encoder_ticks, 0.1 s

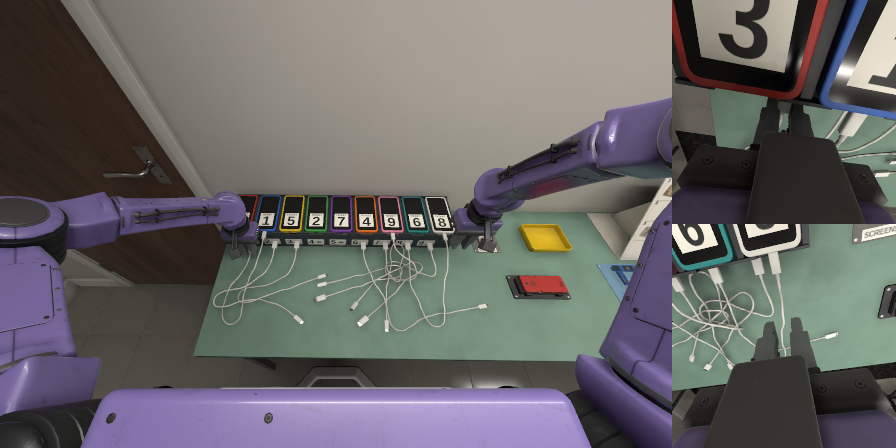R joints 137 14 -6 107 -4 -34 7, 472 -335 952, 0 0 -100, -2 -100 0, 18. L joints 96 42 47 89 -68 -61 58, 513 272 842, 0 1 -100, -1 -100 -1, 15. Torso joints 838. Base. Head 0 55. Camera 123 0 1543, 57 0 -82, 0 -100 0
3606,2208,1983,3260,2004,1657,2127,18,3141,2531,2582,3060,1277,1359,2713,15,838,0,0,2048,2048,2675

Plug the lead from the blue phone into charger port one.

3606,2208,1983,3260,2004,1657,2127,18,3135,2527,2584,3052,1276,1363,2708,0,838,0,0,2048,2048,2675
